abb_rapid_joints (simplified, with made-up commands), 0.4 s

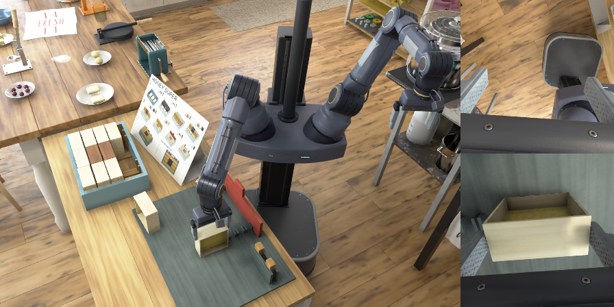R joints -15 54 -42 81 17 50 -50, 548 -292 114, 0 0 -100, 47 -88 0, 110. L joints 0 -2 0 84 -20 97 -2, 363 330 455, 0 0 -100, 0 -100 0, 110. Torso joints 573. Base. Camera 1408 -217 1314, -72 -1 -70, -4 100 2
T_ROB_R: MoveAbsJ [-15.4,53.6,-42.0,81.2,17.0,50.1,-49.9], v10, fine, tool0;
T_ROB_R: g_MoveTo 110.0;
T_ROB_L: MoveAbsJ [-0.2,-1.5,0.0,84.2,-20.2,97.0,-2.4], v10, fine, tool0;
T_ROB_L: g_MoveTo 110.0;
Set_torso [573.0];
Set_base [0.0,0.0,0.0];

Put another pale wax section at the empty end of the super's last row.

T_ROB_R: MoveAbsJ [-15.3,53.7,-42.0,81.1,17.0,50.2,-50.0], v10, fine, tool0;
T_ROB_R: g_MoveTo 98.0;
